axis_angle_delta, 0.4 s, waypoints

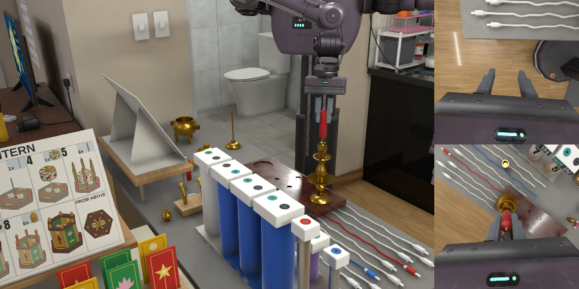R 370 76 304, 17 1 -98, 0 -100 -1, 18. L 408 407 151, 12 -12 -98, -71 -71 0, 44. Base. Camera 1552 199 733, -86 -33 -39, -34 94 -5

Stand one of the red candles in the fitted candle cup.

right position: 0.1 0.2 -0.5; rotation: -0.99 -0.13 0.01 0.5; gripper: 0.0
left position: 0.0 0.0 0.0; rotation: 0.49 0.72 -0.48 0.1
base: 0.0 0.0 0.0
